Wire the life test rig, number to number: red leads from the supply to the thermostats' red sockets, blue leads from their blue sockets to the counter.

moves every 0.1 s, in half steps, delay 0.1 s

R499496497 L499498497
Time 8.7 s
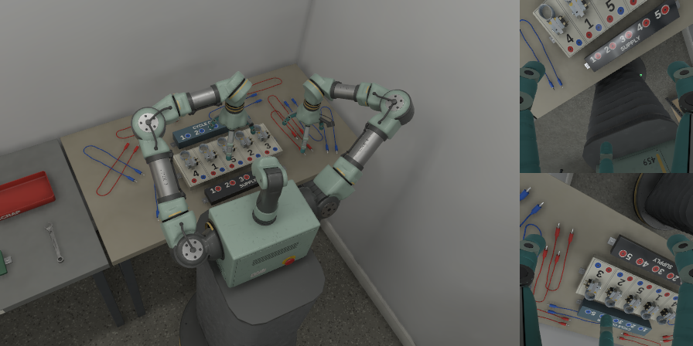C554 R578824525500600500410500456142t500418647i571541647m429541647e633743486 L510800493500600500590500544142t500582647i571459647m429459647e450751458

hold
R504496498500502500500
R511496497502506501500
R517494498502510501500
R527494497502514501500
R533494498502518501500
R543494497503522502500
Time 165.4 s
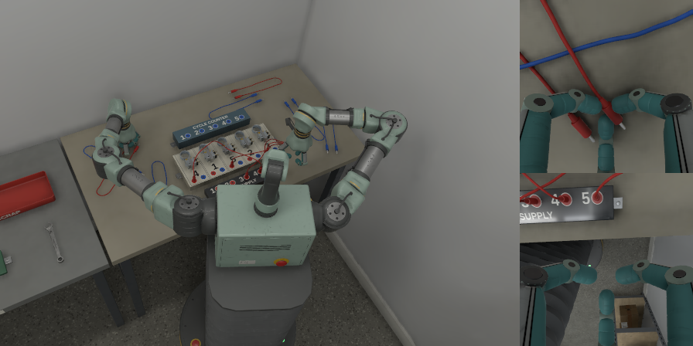C554 R572839506500600500600500495024t500480632i517510633m483510632e641774493 L406886539499600500405499530013t500515631i512493631m488492631e411814469

Lt500495498m504504498
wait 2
Lm503504498
hold
L502488497
L502476497
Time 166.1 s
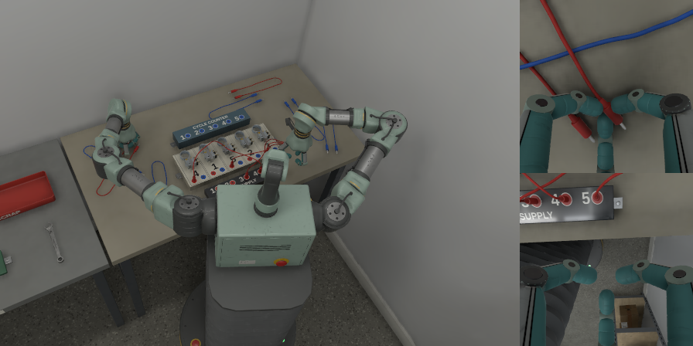C554 R572839505500600500600500495024t500480632i517510633m483510632e641774493 L406886539499600500405499530010t500515631i510493630m489492631e411814469

L501454498i497505497
L502438497
L502446497
L504468498
Li497505498m502505498
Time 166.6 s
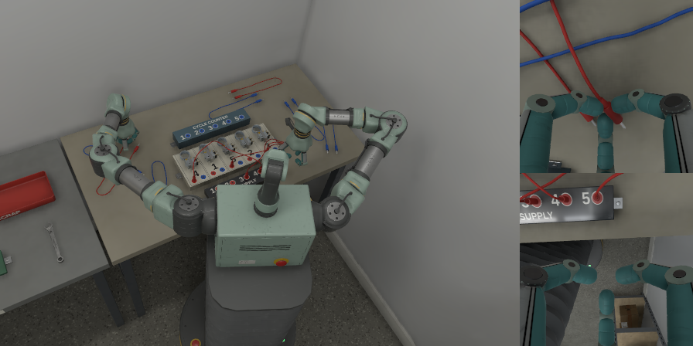C554 R572839505500600500600500495024t500480632i517510633m483510632e641774493 L406878539499600500405499530010t500515632i510494630m489492631e410810468

hold
hold
Lt500494496
L505478496
L510446494
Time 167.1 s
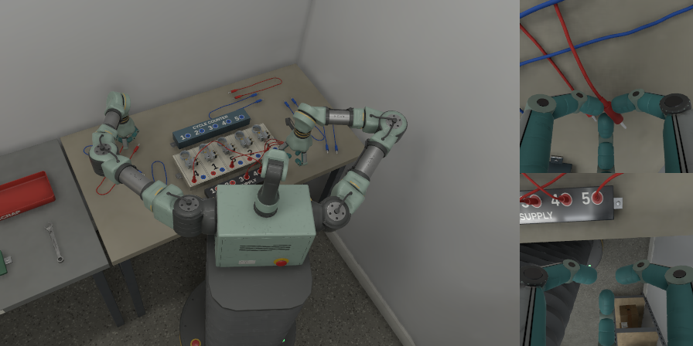C554 R572839506500600500600500495024t500480632i517510633m483510632e641774493 L406877539499600500405499530010t500515632i510494631m489493631e410809468

L529410489501512505500
L558384480505530515500
L589380470508552526500
L613394463507574536500
L627418459505586544500
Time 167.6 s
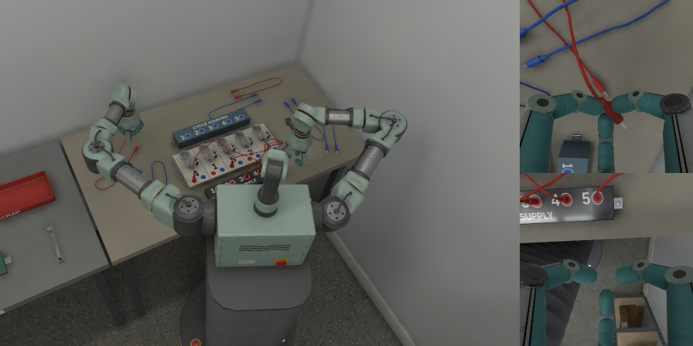C554 R572839505500600500600500495024t500480632i517510633m483510632e641774493 L413860537493600503410492543010t500515632i510494631m489493631e406800464

L631440460499592550500m501504499
L631458460494592554500
L629470459488592558500
L629482459483588559500e584428582
L630492457478586563500e613420597
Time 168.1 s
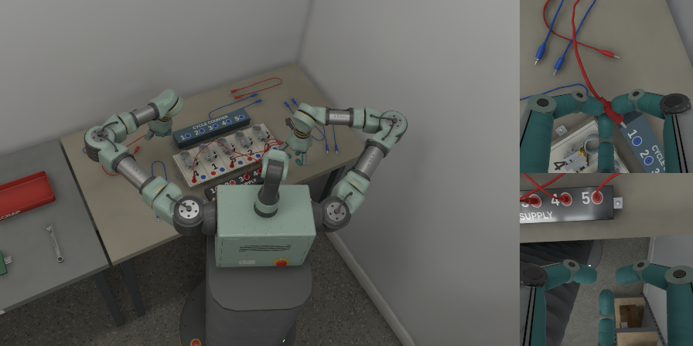C554 R572839505500600500600500495024t500480632i517510633m483510632e641774493 L439848529464592517461469587010t500515632i510494631m489493631e410788470

L630502457472582565500
L630512457468578569500
L636524455463572569500i498506497
L641540454459566571500
L639560455462554563500
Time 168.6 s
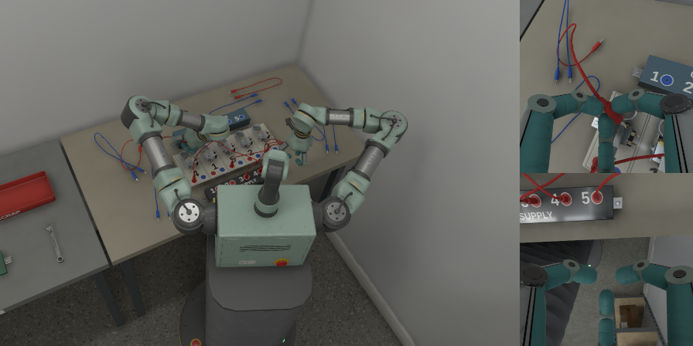C554 R572839505500600500600500495024t500480632i517510633m483510632e641774493 L466848522438573530529486595010t500515632i510494631m489493631e441774491

L624582460470540549500e722548555
L594590468480524530500
L559586478
L529564486
L510538494m500505499
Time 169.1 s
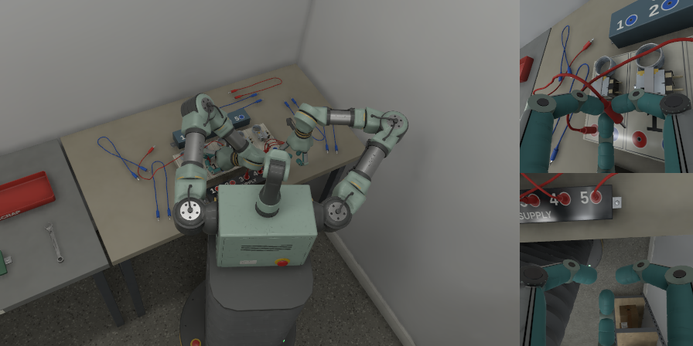C554 R573839506500600500600500495024t500480632i517510633m483510632e641774493 L489863515425556535553519582010t500515632i510494631m489493631e482782503

hold
hold
hold
hold
hold
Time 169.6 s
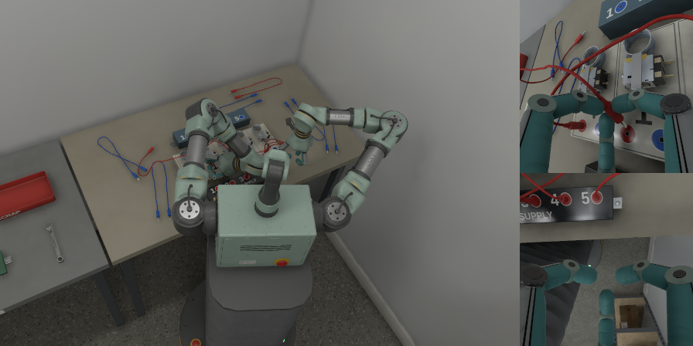C554 R572839505500600500600500495024t500480632i517510633m483510632e641774493 L490869514425556536554519582010t500515632i510495631m488494632e485787504

hold
L495498497
L492498498
hold
Li494503496m507504495
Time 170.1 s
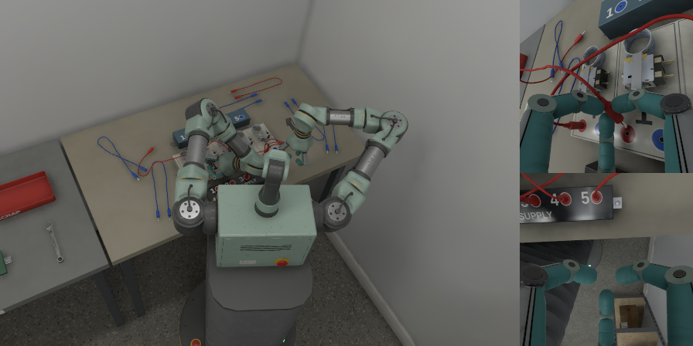C554 R572839506500600500600500495024t500480632i517510633m483510632e641774493 L490869514425556536554519582010t500515632i510495631m488494632e484787504

hold
hold
hold
hold
hold
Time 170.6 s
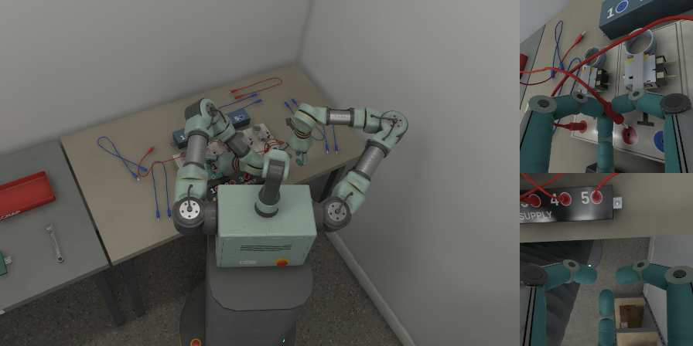C554 R572839505500600500600500495024t500480632i517510633m483510632e641774493 L490869514425556536554519582009t500515632i509493630m491493631e484787504

L500508488
L503518483501502498500
L504522481
L505516487
L507508488505498499500
L510500487508494493500
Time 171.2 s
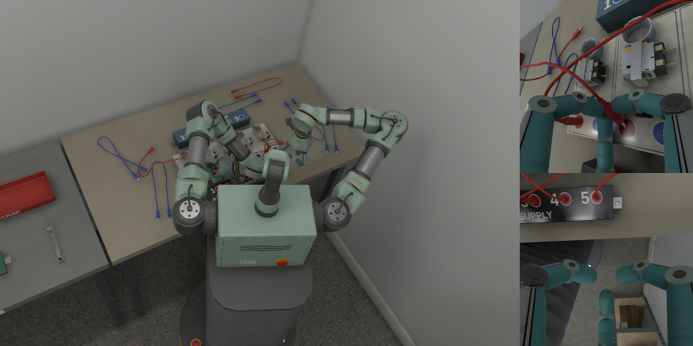C554 R572839505500600500600500495024t500480632i517510633m483510632e641774493 L490872512426557536555519582009t500515632i509493630m491493630e485790504

L514498483512492486500
L520498481511492476500t500493497m503505497
L521502480509492468500e472498500
L521504480505494464500e456498500
L517506487498496467500e447502500
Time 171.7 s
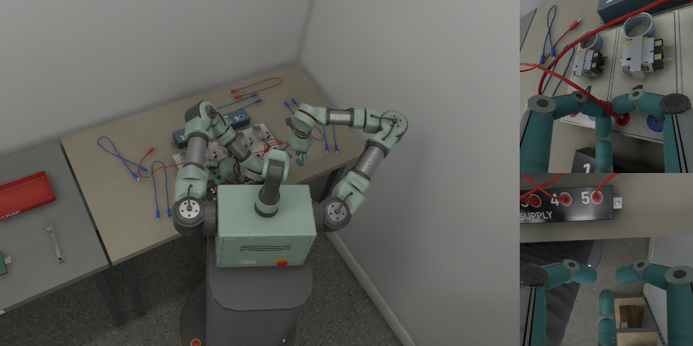C554 R572839505500600500600500495024t500480632i517510633m483510632e641774493 L493872510430562537551507585008t500515632i509493630m493492630e483790504

L510506494492498470500
L503504499486500469500
L498504499480502466500
L496504500476502461500
L494504499475500458500
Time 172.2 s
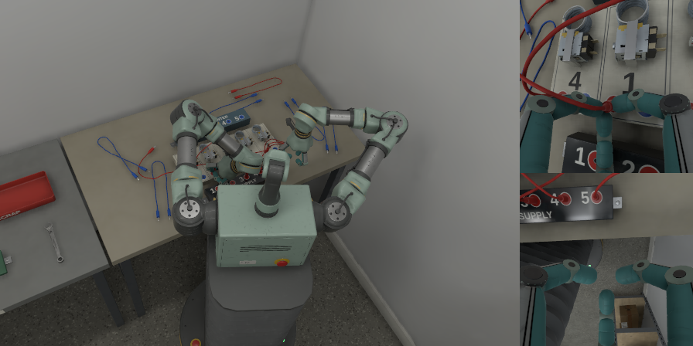C554 R572839505500600500600500495024t500480632i517510633m483510632e641774493 L496873508446578532551500586007t500515633i509493630m493494629e470790503

L492502498475500458500
L493502496475500458500
L493500496475500458500
L497500498474500457500
L496498500475500458500
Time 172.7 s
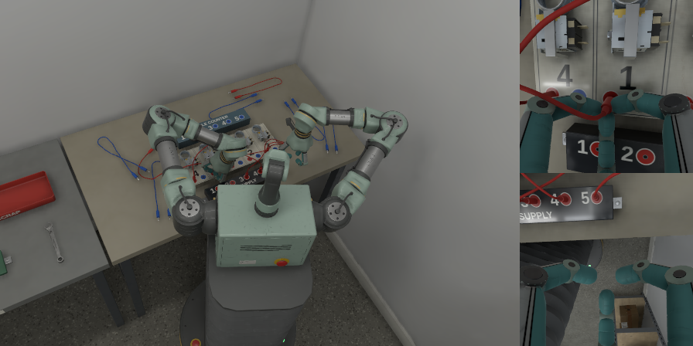C554 R572839506500600500600500495024t500480632i517510633m483510632e641774493 L496874508471594517551500586007t500514632i508492630m493496629e447795498

L496498502477502459500
L495498504480500466500
L496498507487500474500
L497498505492500486500
hold
